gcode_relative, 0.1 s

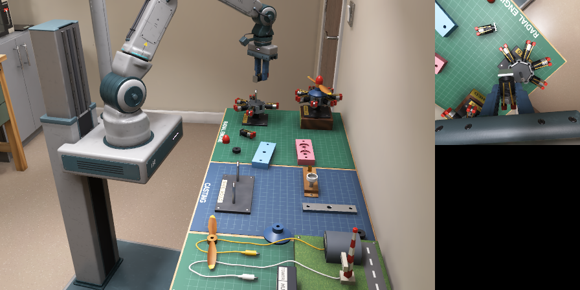R 425 396 1001, -1 0 -100, -82 57 0, 25. Base. Camera 692 -1147 1530, -24 85 -47, 96 27 -1

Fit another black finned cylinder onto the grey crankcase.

G91 G1 X1.8 Y18.5 Z-6.2 A-0.2 B0.1 C0.8 S0.0
